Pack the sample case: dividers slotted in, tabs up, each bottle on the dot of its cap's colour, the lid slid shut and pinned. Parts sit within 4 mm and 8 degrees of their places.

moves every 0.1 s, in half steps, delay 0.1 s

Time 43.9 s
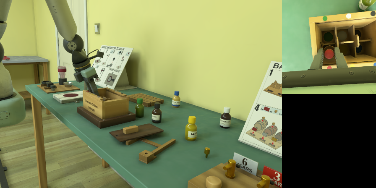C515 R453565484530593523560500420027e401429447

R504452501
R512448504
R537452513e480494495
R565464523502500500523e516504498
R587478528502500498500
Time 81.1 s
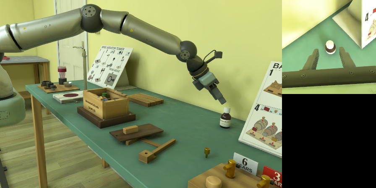C515 R579559455564577503505500400050e454487464

R512508500
hold
hold
hold
R506508499
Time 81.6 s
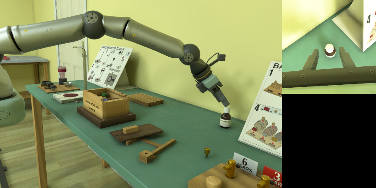C515 R581561455564576504505500400050e456493463

R514516500
R518524499
R520524501
R516518500
R510512499
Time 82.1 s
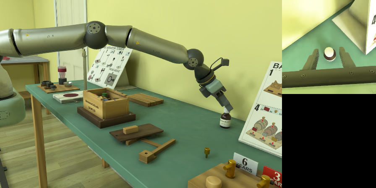C515 R585566455564577503505500400050e459502460

R506504501
R502502500
hold
R500500500500500500460
R500500500500500500460
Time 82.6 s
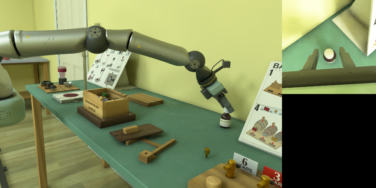C515 R586567455564576504505500400050e460506458

R500500500500500500460
R500500500500500500478
hold
hold
R496484499
R490466503
